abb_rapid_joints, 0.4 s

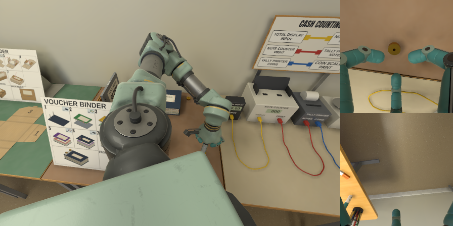R joints 38 106 -57 81 -100 88 105, 245 -708 198, 0 0 -100, 90 44 0, 142, tips 0 -101 134, 88 51 134, -88 50 134. L joints 86 75 -120 131 -137 78 147, 303 352 50, 0 0 -100, -28 96 0, 42, tips 0 29 132, 25 -14 132, -25 -15 133. Torso joints 409. Base. Head 72 47. Camera 48 74 643, 21 64 -73, 95 -32 0
T_ROB_R: MoveAbsJ [38.1,106.0,-57.5,81.2,-100.3,88.4,104.8], vmax, fine, tool0;
T_ROB_R: g_MoveTo 142.1;
T_ROB_R: Set_thumb [0.0,-100.8,133.5];
T_ROB_R: Set_index [87.8,50.6,134.2];
T_ROB_R: Set_middle [-87.6,50.1,134.3];
T_ROB_L: MoveAbsJ [85.9,74.6,-119.5,131.5,-136.5,78.2,146.5], vmax, fine, tool0;
T_ROB_L: g_MoveTo 41.7;
T_ROB_L: Set_thumb [0.0,28.5,132.3];
T_ROB_L: Set_index [25.2,-14.0,132.2];
T_ROB_L: Set_middle [-25.3,-14.6,132.9];
Set_torso [408.6];
Set_base [0.0,0.0,0.0];
Set_head [71.5,47.3];

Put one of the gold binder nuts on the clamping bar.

T_ROB_R: Set_index [87.1,49.8,134.0];
T_ROB_R: Set_middle [-87.6,50.2,134.2];
T_ROB_L: MoveAbsJ [82.5,72.8,-120.1,130.4,-139.5,76.0,149.8], vmax, fine, tool0;
T_ROB_L: g_MoveTo 33.2;
T_ROB_L: Set_thumb [0.0,24.5,131.3];
T_ROB_L: Set_index [20.2,-12.0,130.2];
T_ROB_L: Set_middle [-20.3,-11.6,129.9];
Set_head [71.3,47.3];
